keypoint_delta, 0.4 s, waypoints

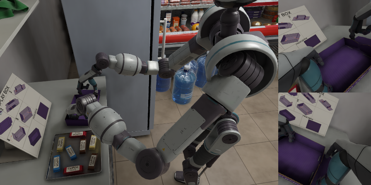R -349 902 1068, 1 99 -17, -100 1 1, 53, tips 22 8 154, 21 108 155, 9 54 93. L -360 926 857, 6 98 20, 97 -1 -25, 50, tips 21 -11 153, 21 -108 154, 9 -54 93. Base. Camera 948, 0 65 76, 100 1 0

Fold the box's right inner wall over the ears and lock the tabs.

R526508534471507534505501530t502513485i501490489m500500500 L504513500503501498491500501t501507500i500500500m500500500 B500500500
